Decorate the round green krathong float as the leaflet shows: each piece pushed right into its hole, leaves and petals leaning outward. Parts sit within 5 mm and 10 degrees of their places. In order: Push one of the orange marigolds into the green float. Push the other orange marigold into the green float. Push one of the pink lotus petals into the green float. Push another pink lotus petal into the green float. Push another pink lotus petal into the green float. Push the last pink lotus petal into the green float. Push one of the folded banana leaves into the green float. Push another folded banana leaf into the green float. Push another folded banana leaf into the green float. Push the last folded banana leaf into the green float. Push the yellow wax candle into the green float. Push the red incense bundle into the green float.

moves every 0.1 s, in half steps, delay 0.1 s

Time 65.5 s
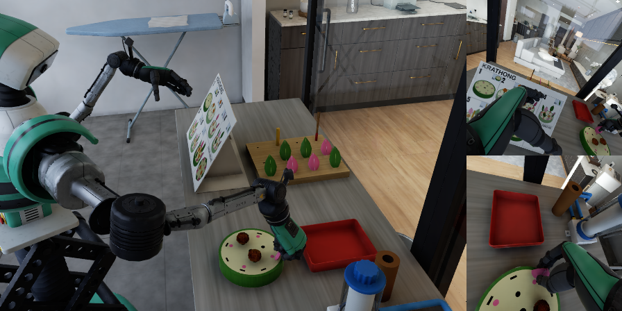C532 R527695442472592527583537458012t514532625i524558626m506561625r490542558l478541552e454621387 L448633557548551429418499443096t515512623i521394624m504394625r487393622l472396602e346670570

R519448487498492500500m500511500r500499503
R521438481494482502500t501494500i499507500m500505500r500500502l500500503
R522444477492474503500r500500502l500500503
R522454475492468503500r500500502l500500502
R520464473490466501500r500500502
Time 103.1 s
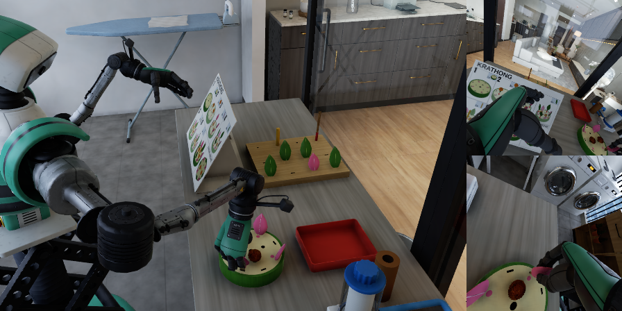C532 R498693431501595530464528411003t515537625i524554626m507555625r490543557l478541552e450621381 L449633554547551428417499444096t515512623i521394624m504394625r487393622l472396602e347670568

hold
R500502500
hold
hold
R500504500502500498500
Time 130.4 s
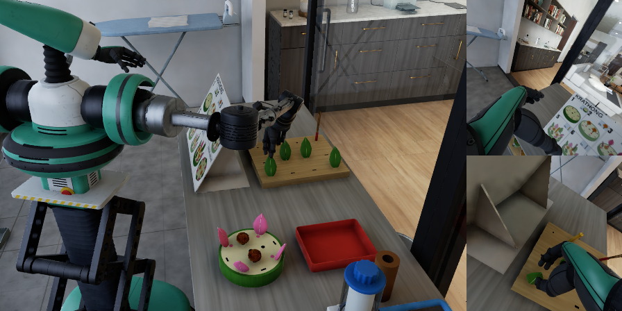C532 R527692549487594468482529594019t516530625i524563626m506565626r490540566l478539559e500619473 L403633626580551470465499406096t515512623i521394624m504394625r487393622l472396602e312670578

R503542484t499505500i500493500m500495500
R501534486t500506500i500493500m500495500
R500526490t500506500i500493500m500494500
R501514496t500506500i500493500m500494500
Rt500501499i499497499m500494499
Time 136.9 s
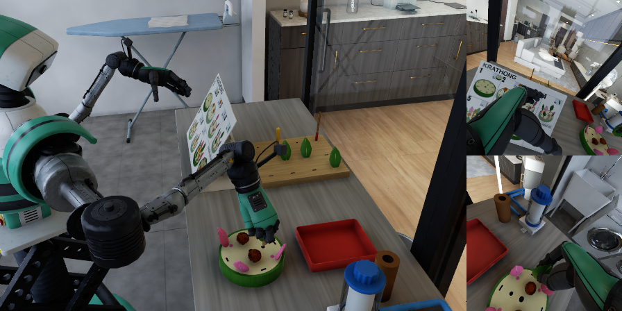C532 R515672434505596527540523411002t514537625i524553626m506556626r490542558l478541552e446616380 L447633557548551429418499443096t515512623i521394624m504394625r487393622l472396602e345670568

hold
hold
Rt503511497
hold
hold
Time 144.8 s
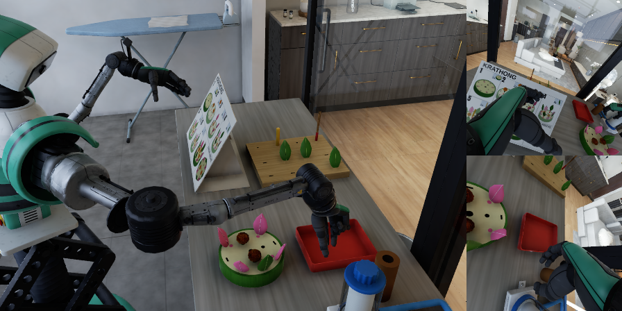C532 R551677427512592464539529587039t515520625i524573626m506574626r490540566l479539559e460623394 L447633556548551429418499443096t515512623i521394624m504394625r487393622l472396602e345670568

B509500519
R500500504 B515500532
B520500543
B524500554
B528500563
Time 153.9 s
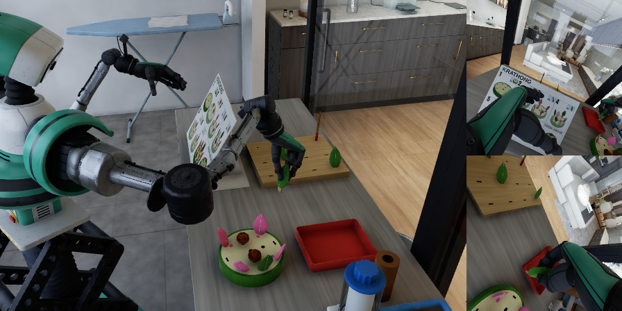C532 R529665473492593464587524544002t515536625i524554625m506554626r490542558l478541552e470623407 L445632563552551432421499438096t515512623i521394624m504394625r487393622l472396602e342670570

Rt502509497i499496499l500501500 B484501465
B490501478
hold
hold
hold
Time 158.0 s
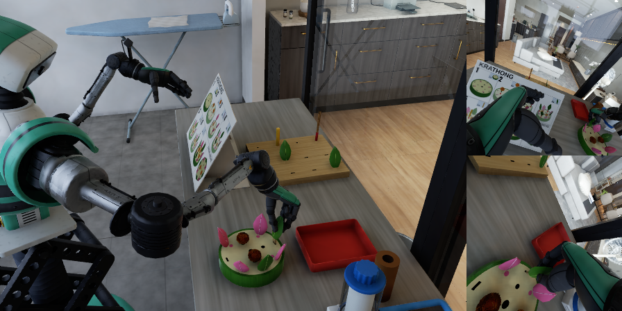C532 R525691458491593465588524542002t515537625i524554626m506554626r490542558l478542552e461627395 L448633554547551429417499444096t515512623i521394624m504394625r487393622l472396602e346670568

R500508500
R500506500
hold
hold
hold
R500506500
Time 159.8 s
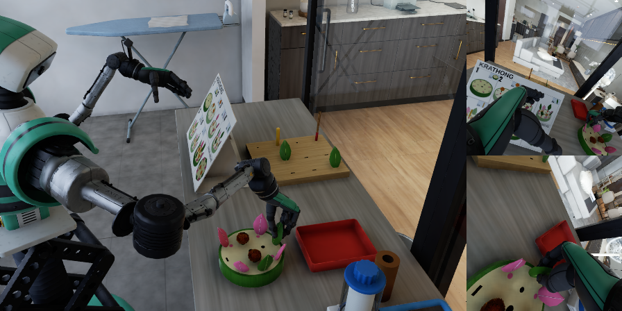C532 R525696458490593465587525542004t515536625i524554626m506554626r490542558l478542552e461629396 L448633554547551429417499444096t515512623i521394624m504394625r487393622l472396602e346670568

R502492500t500498500i500502500m500502500
R502486502t500498500i500503500m500503500
R506472504t500495500i500507500m500506500r500500501l500499501
R512458503500498500500t500491499i500511499m500511499r500499504l501498503
R523446487500492500500t500486499i500515499m500515499l500499502
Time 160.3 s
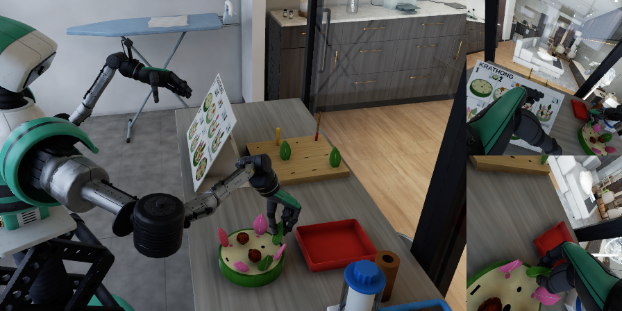C532 R527691459490593465587525542012t515532625i524560626m506559626r490542558l478541553e461628397 L448633554547551429417499444096t515512623i521394624m504394625r487393622l472396602e346670568

R530440468498486500500t500490500m500513500l501498503
R537444442496478500500t500494500r500500502l501498503
R541458422494470500500r500500502
R541466410494468498500r500500502l500500502
R540470408496468498500m501500500r500500502
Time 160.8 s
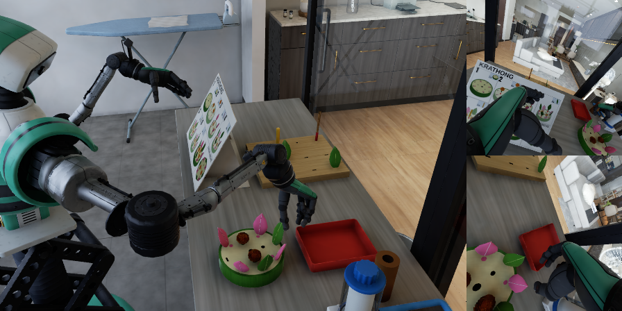C532 R536678445497592461577527557038t515521624i524573625m506574625r490541563l479538557e458623391 L448633554547551429417499444096t515512623i521394624m504394625r487393622l472396602e346670568

R540474408496468498500r500500502l500500501
R542478408494470498500r500500502l500500501
R540480406494472498500l500500501
R537482410496474496500r500499501l500501501
R535486422496480496500
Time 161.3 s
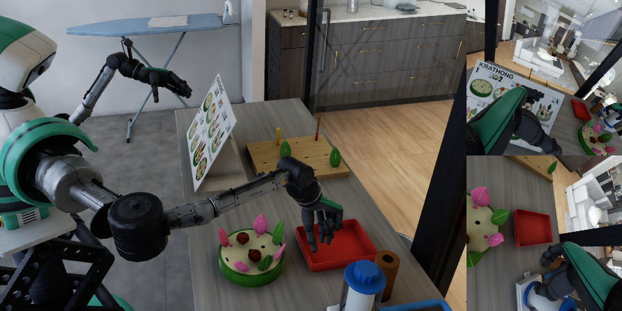C532 R547671419510591459559528576038t515520624i524573625m507574625r490541565l478538559e454620386 L448633554548551429417499444096t515512623i521394624m504394625r487393622l472396602e346670568

R528492438496486498500
R514496465498492500500
hold
R500498500
hold
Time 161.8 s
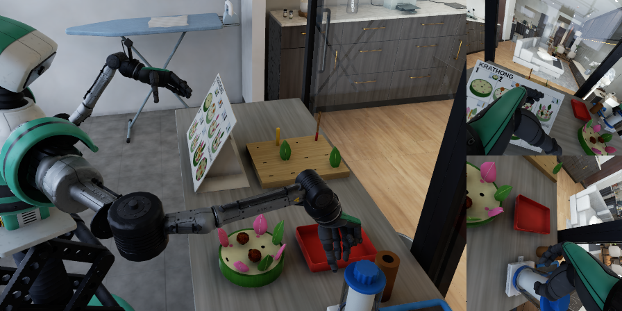C532 R552670408514590459552528581038t515520624i524573625m507574625r490540566l478539559e455620387 L448633554547551429417499444096t515512623i521394624m504394625r487393622l472396602e346670568

hold
B503500507
B509500519
B515500532
B521500543
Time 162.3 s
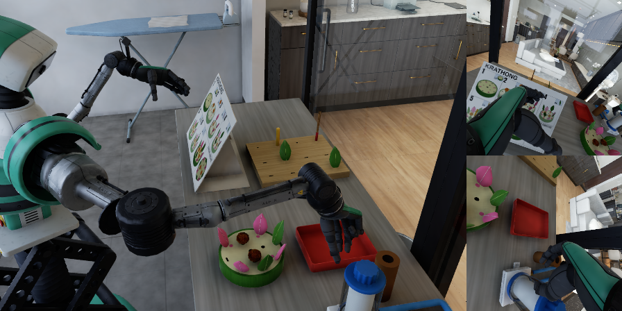C532 R558669421517590460548528583038t515520624i524573625m507574625r490540566l478539559e462620395 L446632561551552431420499440096t515512623i521394624m504394625r487393622l472396602e343670569

B527500554
B531500563
B533501569
B535501573
B536501575
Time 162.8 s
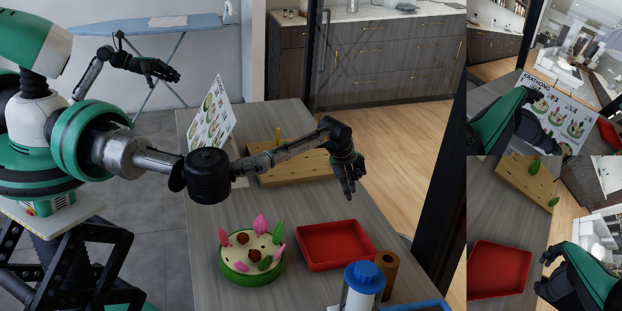C532 R576670483526590465526528592038t515520624i524573625m507574625r490540566l478539559e489620435 L433633593566551446437499422096t515512623i521394624m504394625r487393622l472396602e332670576

B535501574
B534501571
B531500565
B527500556
B522500545
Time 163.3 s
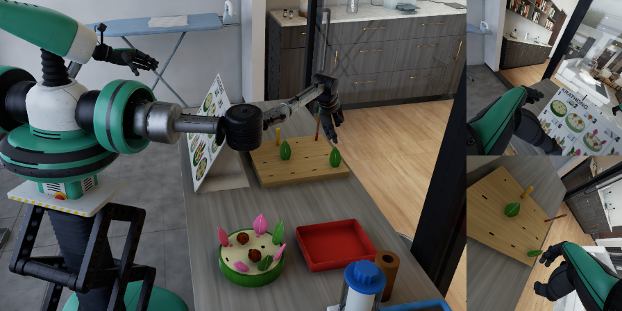C532 R577670552534590472502529596038t515520624i524573625m507574625r490540566l478539559e505620482 L412633622578551464459499409096t515512623i521394624m504394625r487393622l472396602e318670579

B516500534
B510500521
B504500509
hold
hold
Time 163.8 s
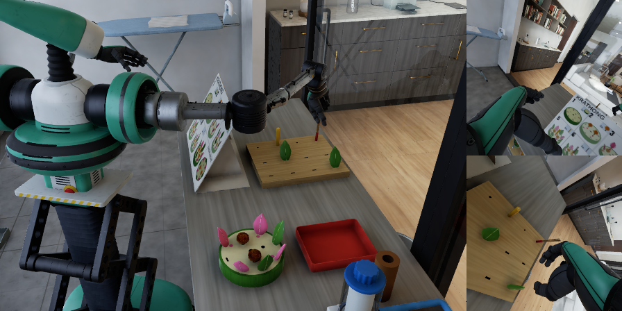C532 R574670570536590475495529596038t515520624i524573625m507574625r490540566l478539559e508620496 L404633628580551470465499406096t515512623i521394624m504394625r487393622l472396602e314670579

hold
hold
hold
hold
hold
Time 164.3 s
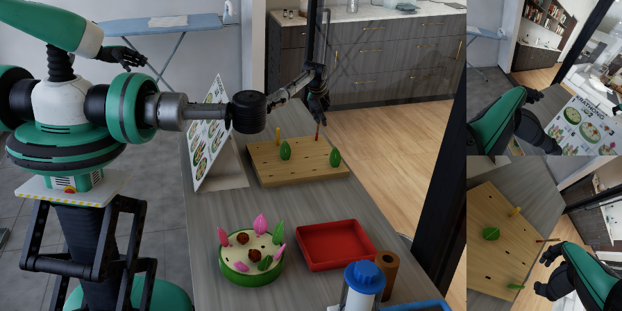C532 R574670570536590475495529596038t515520624i524573625m507574625r490540566l478539559e508620496 L405633628580551470465499406096t515512623i521394624m504394625r487393622l472396602e314670579

R515514491500498500500
R531530484500494500500
R546546478500484497500
R553554473498478496500
R537558473500482497500
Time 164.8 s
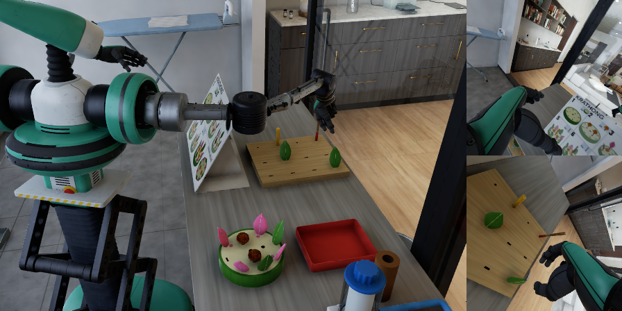C532 R583679565539589478485529594038t515520624i524573625m507574625r490540566l478539559e508623500 L405633628580551470465499406096t515512623i521394624m504394625r487393622l472396602e314670579

R518552478
R507530485500498497500
hold
hold
hold
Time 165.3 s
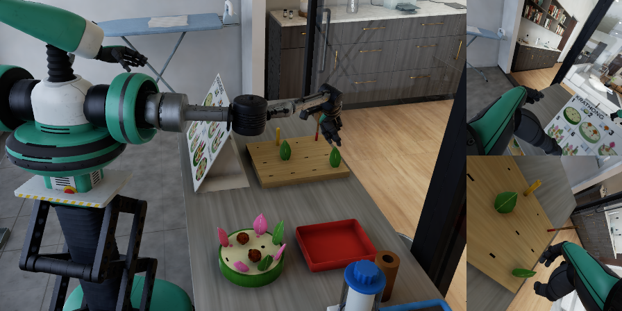C532 R586686562541589480482529594038t515520624i524573625m507574625r490540566l478539559e508625501 L405633628580551470465499406096t515512623i521394624m504394625r487393622l472396602e314670579

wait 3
R499500502
hold
hold
R500498500
hold
R501508496t500505500i499496500m500495500
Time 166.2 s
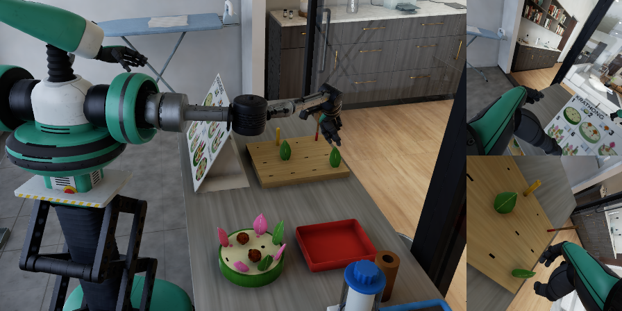C532 R586686563541589480482529594038t515520624i524573625m507574625r490540566l478539559e508625501 L405633628580551470465499406096t515512623i521394624m504394625r487393622l472396602e314670579

R502528488
R504544483t500505500i500496500m500495500
R505550481t500505500i500496500m500495500
R503546484t500504500i500496500m500495500
R501538486t500504500i500496500m500495500
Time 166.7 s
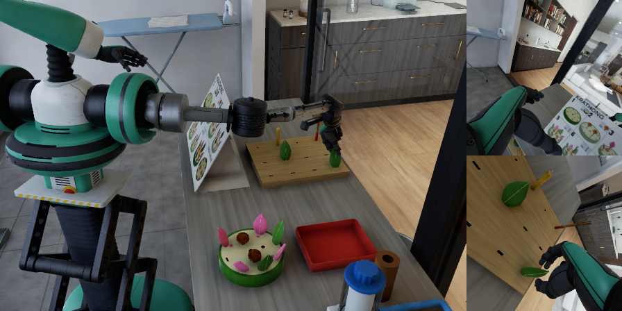C532 R587696559541589480482529594024t515527624i524567625m507566625r490540566l478539559e507627501 L405633628580551470465499406096t515512623i521394624m504394625r487393622l472396602e314670579

R500526490t500504500i500496500m500495500
Rt500504500i500496500m500495500
Rt500504500i500496500m500495500
Rt500505500i500496500m500495500
Rt500505500i500496500m500495500
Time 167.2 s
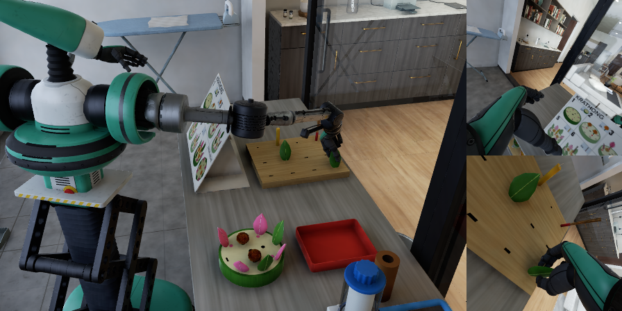C532 R587700557541589480482529594011t515533624i524561625m507558626r490540566l478539559e507628501 L405633628580551470465499406096t515512623i521394624m504394625r487393622l472396602e314670579

Rt500505500i500496500m500494500
Rt500505500i500496500m500494500
Rt500500499i500496500m500497500
Rt500500499i500496500m499500499
R500494500i500495500
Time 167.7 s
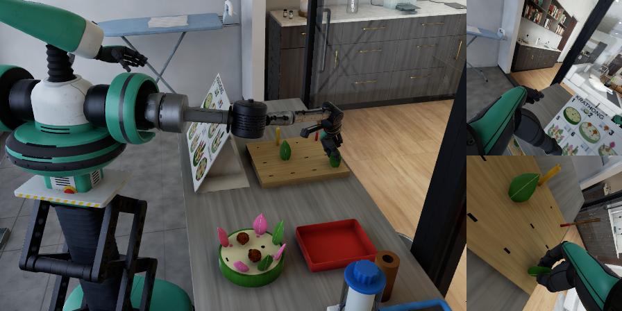C532 R587700557541589480482529594004t515535625i524555625m507554626r490540566l478539559e507628501 L405633628580551470465499406096t515512623i521394624m504394625r487393622l472396602e314670579

R500484500t500501500i500495500
R500474500t501505499i499499499m500496499
R500466500t501509497i499499498m500494498r500500497l501500497
R489456504499496502500
R470444509502490501500t501509498i499497499m500496499r500500497
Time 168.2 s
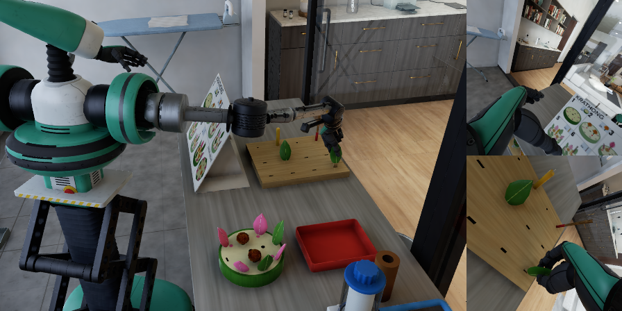C532 R586692558541589480481529594002t515536624i524555625m506552625r490540564l479539557e508625498 L405633628580551470465499406096t515512623i521394624m504394625r487393622l472396602e314670579

R447436514502484501500t500507498r500500497l500500498
R428434519500480500500i499495499r500500497l500500498
R417438523502476501500l500500498
R411444523502476501500r500501497l501501498
R409446527502476501500e489474463
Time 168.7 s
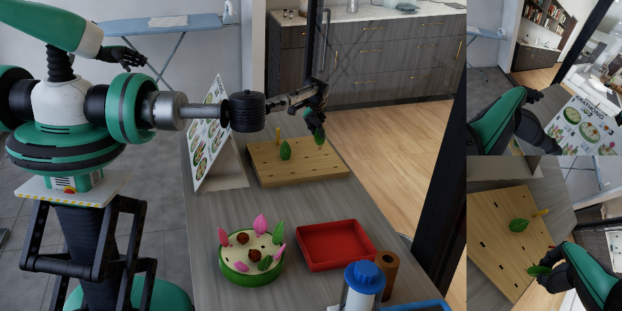C532 R567676564544589490464528589002t515536624i523554625m507552626r491540560l479539554e505613485 L405633628580551470465499406096t515512623i521394624m504394625r487393622l472396602e314670579

R409448527502474501500e490484468
R409450527502476501500i499497499r499501499l500501499
R407454525500476503500
R414458523500480503500
R428466522502486501500m499496498r500501499l500500499
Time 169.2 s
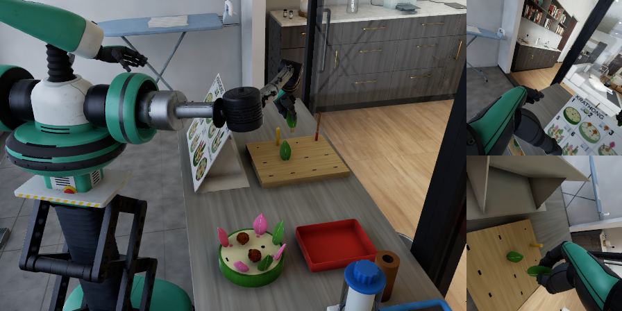C532 R543663571545589500445527579002t515536624i523554626m507552626r490541558l479541553e503609479 L405633628580551470465499406096t515512623i521394624m504394625r487393622l472396602e314670579

R451478517502492501500
R477490507
hold
hold
hold
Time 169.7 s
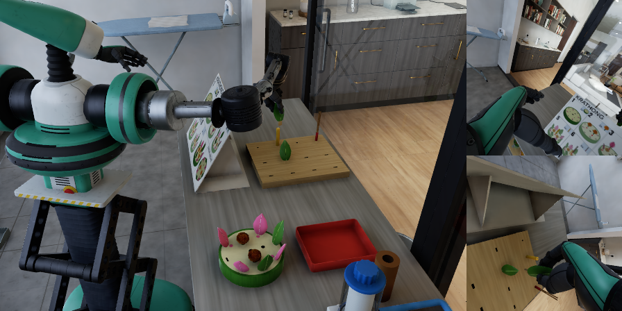C532 R536660574544590502442527577002t515536624i523554626m506552626r490542558l478541552e503609478 L405633628580551470465499406096t515512623i521394624m504394625r487393622l472396602e314670579

B499500497
B494500488
B488501475
B482501462
B476501451
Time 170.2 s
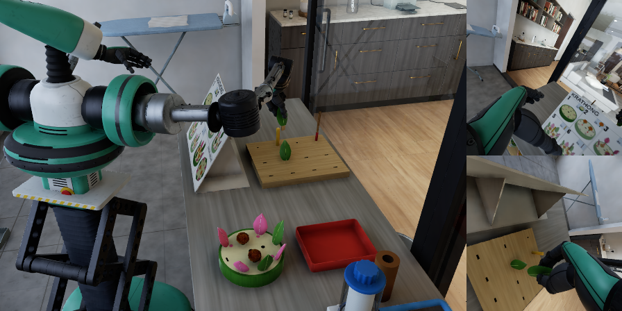C532 R539660558544590499448527581002t515536624i523554626m506552626r490542558l478541552e499609465 L412633622578551464458499409096t515512623i521394624m504394625r487393622l472396602e318670579

B472502441
B469503434
B466503428
B464503425
B464504425
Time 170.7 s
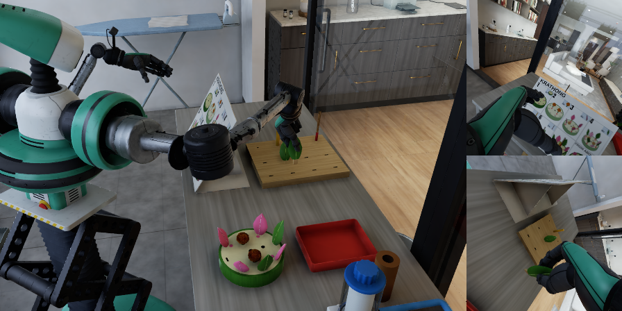C532 R541660499543590488470526592002t515536624i523554626m506552626r490542558l478541552e479609419 L434633593566551445437499422096t515512623i521394624m504394625r487393622l472396602e332670576

B466503428
Rt499507498 B468503433
B472502440
B476502450
B481501461
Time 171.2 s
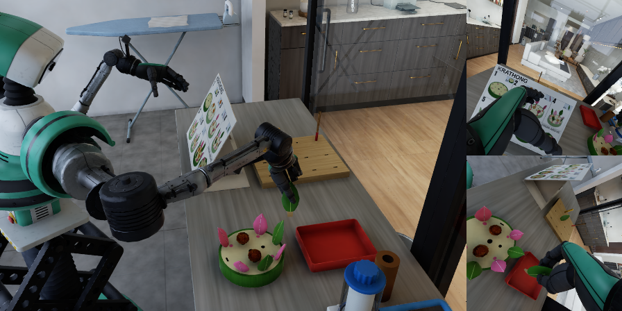C532 R529660445539590479493526596002t515536624i523554626m506552626r490542558l478541552e449609383 L447632561551551431420499440096t515512623i521394624m504394625r487393622l472396602e344670569

B487501473
B494500487
hold
R504502504498500502500
hold
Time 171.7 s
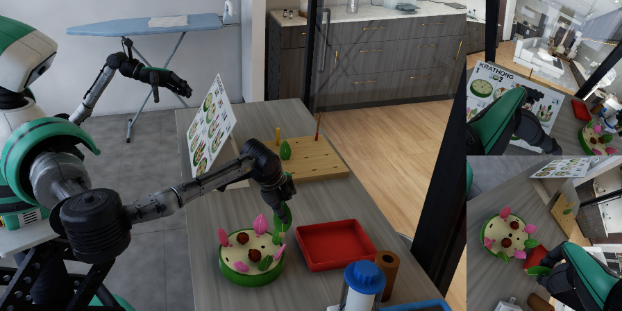C532 R525660434537590476498527596002t515536624i523554626m506552626r490542558l478541552e442609376 L449633555548551429417499444096t515512623i521394624m504394625r487393622l472396602e346670568

hold
hold
hold
hold
R491506515500498500500
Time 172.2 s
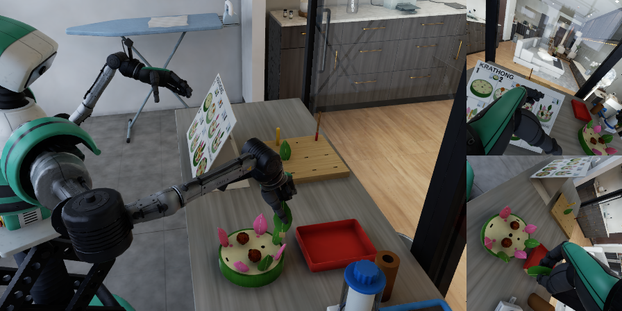C532 R525660434537590476497527596002t515536624i523554626m506552626r490542558l478541552e442609376 L449633555548551429417499444096t515512623i521394624m504394625r487393622l472396602e346670568

R478512529500496500500
R463518544500490500500
R454522557502484500500m500495497
R448526567502480500500
R443530570502478500500
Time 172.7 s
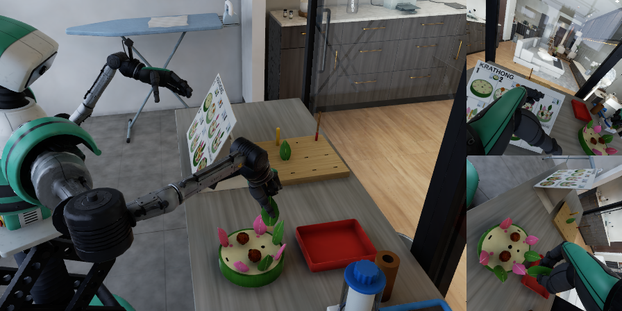C532 R515666448540590481487526596002t515536624i523554626m506552625r490542558l478541552e443609377 L449633555548551429417499444096t515512623i521394624m504394625r487393622l472396602e346670568

R443532570502476500500
R445534571502474500500
R450538565502476500500
R454544557502478500500
R467544538502484500500
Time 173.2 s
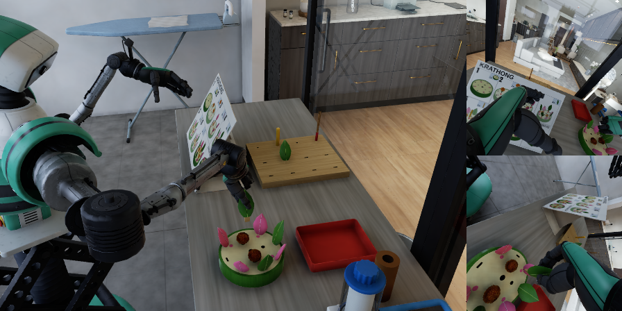C532 R501676466543590491466525591002t515536624i523554626m506552625r490542558l478541552e448613380 L449633555548551429417499444096t515512623i521394624m504394625r487393622l472396602e346670568

R483540519502492500500
R493524508
R498508502
hold
hold
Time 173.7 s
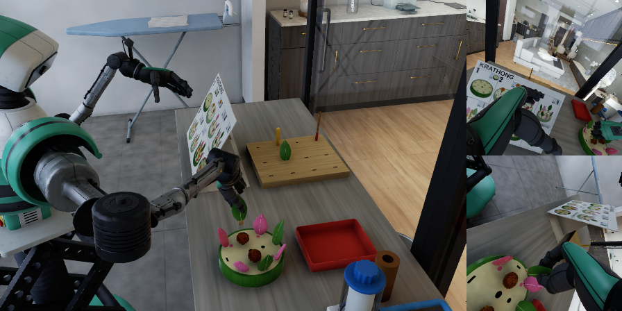C532 R499682469543590493463524589002t515536624i523554626m506552625r490542558l478541552e450615381 L449633555548551429417499444096t515512623i521394624m504394625r487393622l472396602e346670568

R500498500
hold
hold
R500498498
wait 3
R498506502498492502500
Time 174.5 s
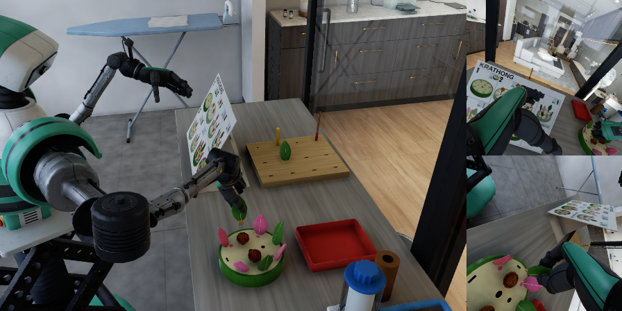C532 R499682469543590494463524589002t515536624i523554626m506552625r490542558l478541552e449615381 L449633555548551429417499444096t515512623i521394624m504394625r487393622l472396602e346670568

R498514502494486502500
R498524504494484502500
R498530504494484502500
R498532502496490500500
R500528500
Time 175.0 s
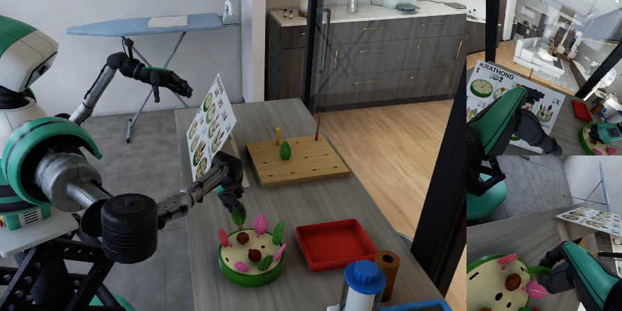C532 R498688469542590495451528583002t515536624i523554626m506552625r490542558l478541552e452618384 L449633555548551429417499444096t515512623i521394624m504394625r487393622l472396602e346670568

R498516500
hold
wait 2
R500500500
R500502500
R500506500
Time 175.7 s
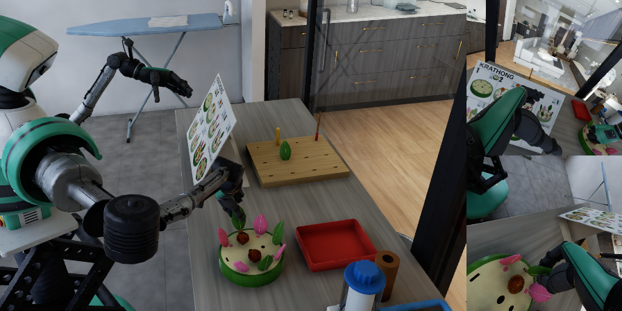C532 R498691469543590495451528583002t515536624i523554626m506552625r490542558l478541552e453618384 L449633555548551429417499444096t515512623i521394624m504394625r487393622l472396602e346670568

R500510500
hold
hold
hold
R500506500500498500500
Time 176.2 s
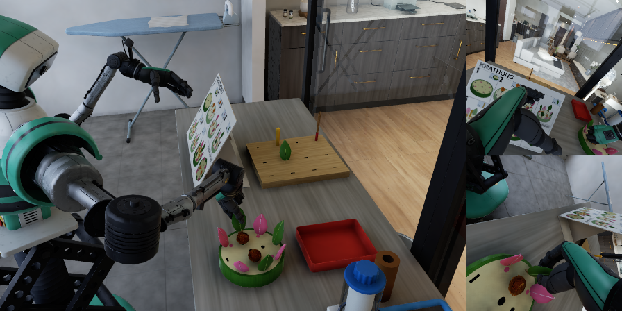C532 R498692469543590495451528583002t515536624i523554626m506552625r490542558l478541552e453619384 L449633555548551429417499444096t515512623i521394624m504394625r487393622l472396602e346670568

R500512500
R498516498
R500516498
R500514500
R500510500
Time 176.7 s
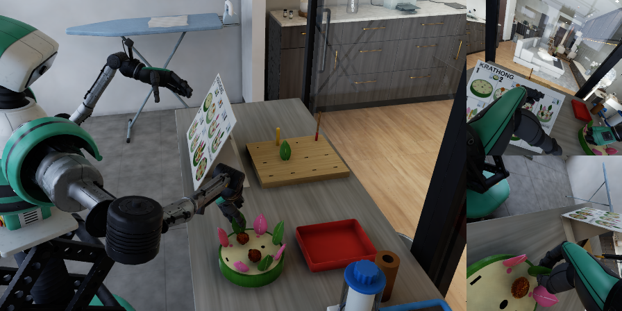C532 R498696469543590495450528582002t515536624i523554626m506552625r490542558l478541552e453620385 L449633555548551429417499444096t515512623i521394624m504394625r487393622l472396602e346670568

R500506500
hold
Ri500497499m500497499
hold
Rt500505499i500498499
R500500500t500502500i500499500m500499500
R500498500t500499500i499501500m500501500
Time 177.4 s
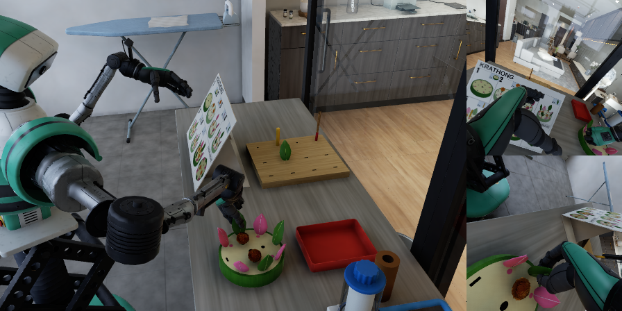C532 R498697469543590495451528582003t515535624i524554625m506551625r490542558l478541552e454620385 L448633555548551429417499444096t515512623i521394624m504394625r487393622l472396602e346670568

R500496500t500499500i499502500
R500494500t500498500i499502500m500502500
R498492502t500498500i500503500m500503500
R498488504t500495500i500507500m500507500r500500501l500500501
R498474506t500490500i501512500m500514500r500498503
